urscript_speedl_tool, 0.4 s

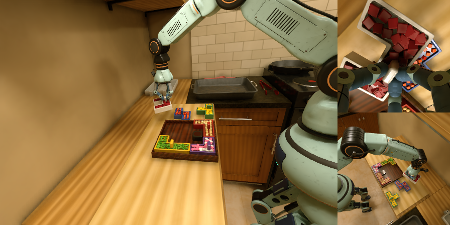R -46 302 763, 1 100 0, 99 -1 14, 9, tips 0 -17 146, 7 7 143, -8 7 143. Base. Camera 439, -5 46 89, 99 11 0

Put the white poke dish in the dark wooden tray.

speedl(in_tool([-0.115, 0.019, -0.007, -0.04, -0.03, -1.48]), a=5)
rq_move(254)
set_thumb([0.000, 0.000, 0.000])
set_index([0.003, 0.001, 0.003])
set_middle([0.000, 0.000, 0.000])
set_base([0.000, 0.000, 0.000])
